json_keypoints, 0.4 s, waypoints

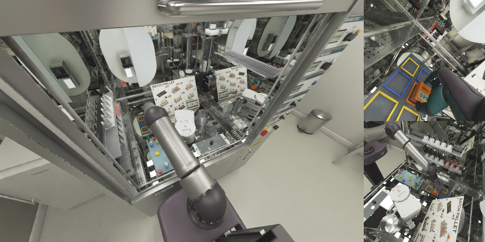R 801 59 55, -1 -7 -100, 100 1 -1, 30, tips 15 16 124, 15 77 125, 6 45 63, -10 42 56, -22 42 50. Base. Camera 17 121 784, 63 -29 -72, -42 -91 0
{"arm": {"points": [802.6, 67.3, 175.2, 776.0, 59.2, 55.8, 825.9, 59.6, 55.1], "thumb": [15.0, 16.0, 124.4], "index": [14.7, 77.0, 125.2], "middle": [6.2, 44.9, 62.9], "ring": [-10.4, 42.2, 56.0], "little": [-22.0, 41.8, 50.5]}, "base": [0.0, 0.0, 0.000]}

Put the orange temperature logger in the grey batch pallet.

{"arm": {"points": [801.6, 68.3, 163.9, 782.7, 59.0, 44.5, 817.5, 59.5, 44.0], "thumb": [15.6, 27.7, 122.4], "index": [15.9, 66.1, 123.6], "middle": [6.2, 44.9, 62.8], "ring": [-10.4, 43.2, 56.0], "little": [-21.5, 41.4, 50.7]}, "base": [-0.1, -0.2, 0.000]}
